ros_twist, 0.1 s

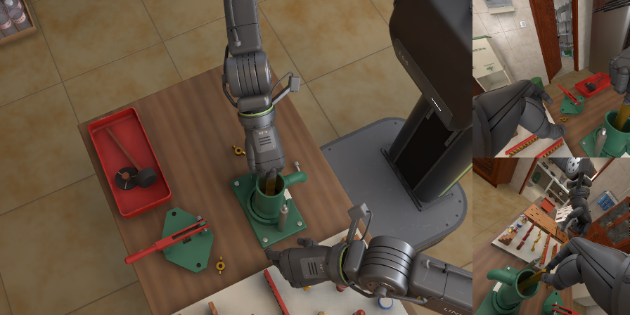R 470 37 230, 0 7 -100, 19 98 7, 0, tips 13 28 104, 14 43 105, 5 38 53, -9 36 47, -18 35 43. L 516 180 248, 0 -51 -86, -99 14 -8, 28, tips 13 -12 105, 13 -68 105, 5 -37 62, -9 -34 55, -18 -33 50. Base. Camera 664 347 1148, -14 -36 -92, -90 43 -3

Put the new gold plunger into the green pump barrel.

right_twist: {linear: {x: -0.003, y: -0.015, z: 0.062}, angular: {x: 0.07, y: 0.03, z: -0.17}}
right_gripper: {position: 0.020}
right_thumb: {thumb_x: -0.002, thumb_y: -0.084, thumb_z: 0.002}
right_index: {index_x: -0.005, index_y: 0.097, index_z: -0.009}
right_middle: {middle_x: 0.000, middle_y: 0.010, middle_z: 0.020}
right_ring: {ring_x: 0.000, ring_y: -0.020, ring_z: 0.040}
right_little: {little_x: 0.005, little_y: -0.016, little_z: 0.036}
left_twist: {linear: {x: 0.126, y: -0.076, z: -0.103}, angular: {x: -0.13, y: 0.11, z: 0.17}}
left_gripper: {position: 0.024}
left_thumb: {thumb_x: 0.000, thumb_y: -0.015, thumb_z: 0.000}
left_index: {index_x: 0.000, index_y: 0.025, index_z: 0.000}
left_middle: {middle_x: 0.000, middle_y: 0.000, middle_z: 0.000}
left_ring: {ring_x: 0.000, ring_y: 0.000, ring_z: 0.000}
left_little: {little_x: 0.000, little_y: 0.000, little_z: 0.000}
cmd_vel: {linear: {x: 0.000, y: 0.000}, angular: {z: 0.00}}
